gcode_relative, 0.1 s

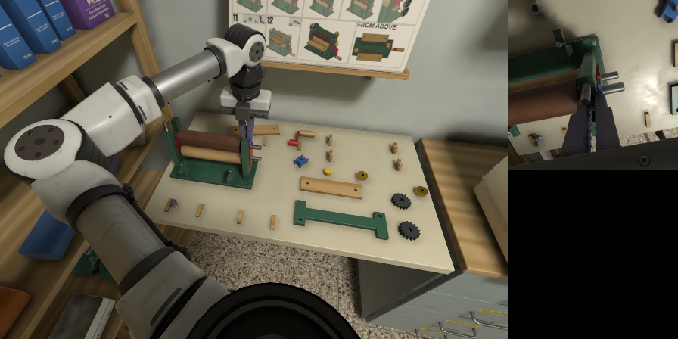R 727 123 166, -1 0 -100, 0 -100 0, 7. Base. Head 10 50. Camera 246 14 604, 64 12 -76, 18 -98 0

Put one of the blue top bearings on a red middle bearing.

G91 G1 X-0.2 Y0.1 Z-2.1 A0.0 B0.0 C-0.2 S16.5
